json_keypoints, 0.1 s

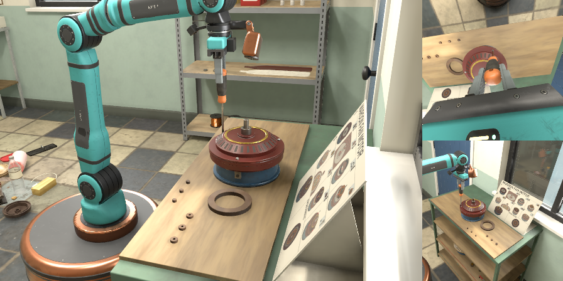R 598 -163 283, 0 0 -100, 1 100 0, 31. Base. Camera 832 -1323 620, -21 89 -41, 98 21 -4
{"arm": {"points": [597.6, -163.1, 403.1, 597.6, -188.3, 283.1, 598.3, -137.4, 283.2]}, "base": [0.0, 0.0, 0.000]}

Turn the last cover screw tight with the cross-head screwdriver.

{"arm": {"points": [598.8, -160.7, 401.9, 592.5, -169.5, 282.0, 603.9, -153.1, 281.9]}, "base": [-0.1, 0.1, 0.000]}
